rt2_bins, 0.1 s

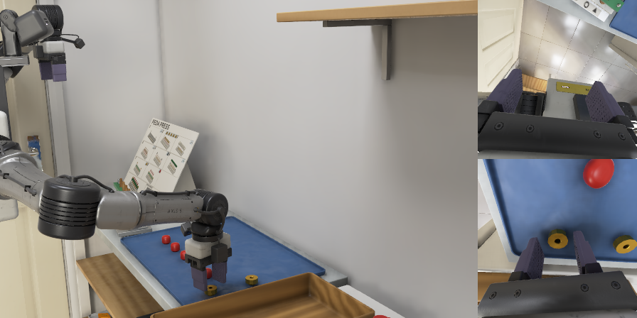R 370 -574 40, 0 0 -100, 99 12 0, 46. L 309 140 468, 0 0 -100, 0 -100 0, 94. Base. Camera -292 -1592 596, 58 78 -22, 80 -60 -3

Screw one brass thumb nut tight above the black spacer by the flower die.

0 128 128 124 128 128 128 131 128 128 128 128 128 128 0 128 128 128
